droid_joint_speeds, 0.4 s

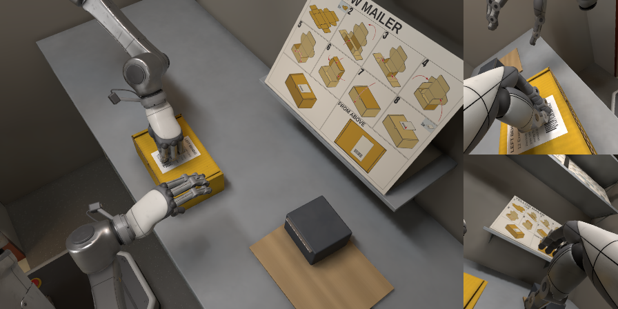R joints 11 53 -81 117 -75 -85 121, 433 -209 975, 82 1 -58, 57 -14 81, 88, tips 10 -1 134, 25 103 136, 6 103 135, -11 103 132. L joints 66 36 -99 89 -74 26 138, 462 -22 888, -8 0 -100, 0 100 0, 0, tips 18 -45 134, 25 -55 136, 6 -52 133, -11 -55 131. Torso joints 865. Base. Camera 258 -652 1772, 32 49 -81, 82 -57 -2

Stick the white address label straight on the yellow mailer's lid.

[0.00, 0.00, 0.00, 0.00, 0.00, 0.00, 0.00, 0.16, 0.000, 0.000, 0.000, 0.000, 0.000, 0.000, 0.000, 0.000, 0.000, 0.000, 0.000, 0.000, 0.00, 0.00, 0.00, 0.00, 0.00, 0.00, 0.00, 1.00, 0.002, -0.037, -0.014, -0.005, 0.021, -0.009, -0.001, 0.009, -0.004, 0.000, 0.000, 0.000, -0.001, 0.000, 0.000, 0.000]
